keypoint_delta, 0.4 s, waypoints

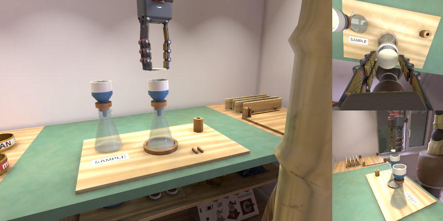R -29 14 607, -1 100 1, 85 0 52, 54. Camera 310, -1 26 96, 100 3 0

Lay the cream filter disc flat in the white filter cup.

R500529501504500502496500497
